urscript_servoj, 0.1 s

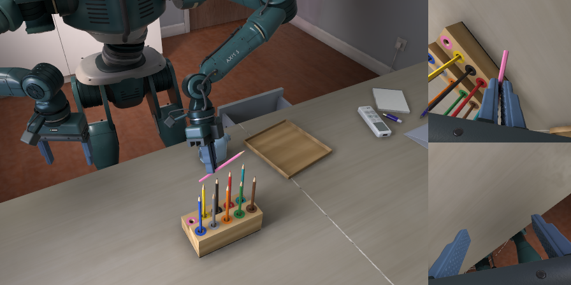R joints 68 54 -74 115 -101 94 83, 406 -225 169, -1 0 -100, -42 -91 1, 84. L joints 91 27 -118 104 52 -60 138, 505 95 102, 47 -2 -88, -60 72 -34, 6. Torso joints 404. Base. Camera 1124 -171 762, -70 31 -65, 40 92 0
servoj([1.1951, 0.9463, -1.2920, 2.0026, -1.7706, 1.6417, 1.4492]) # right
rq_move(60) # right
servoj([1.5867, 0.4728, -2.0643, 1.8163, 0.8996, -1.0452, 2.3999]) # left
rq_move(242) # left
set_torso([0.404])
set_base([0.000, 0.000, 0.0000])

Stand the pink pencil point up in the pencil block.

servoj([1.1939, 0.9470, -1.2920, 2.0026, -1.7708, 1.6402, 1.4484]) # right
servoj([1.6038, 0.3193, -2.0819, 1.7366, 0.8994, -1.1134, 2.3464]) # left
rq_move(255) # left
